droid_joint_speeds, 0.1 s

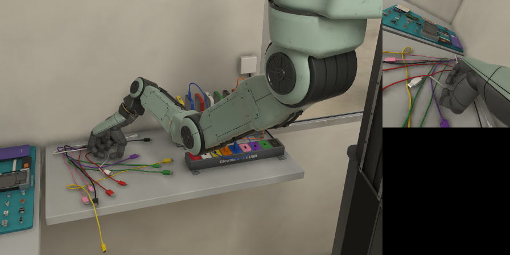R joints 60 44 50 32 -75 -50, 531 -546 854, 2 12 -99, 98 -20 0, 5, tips 22 39 129, 24 74 131, 8 53 90, -13 48 80. Torso joints 645. Camera 285 672 1612, -2 -88 -47, -100 2 -1

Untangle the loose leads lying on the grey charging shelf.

[0.00, -0.01, -0.04, 0.01, 0.04, -0.03, 0.95, 0.000, 0.000, 0.000, 0.000, 0.000, 0.000, 0.000, 0.000, 0.000, 0.000, 0.000, 0.000, 0.000]
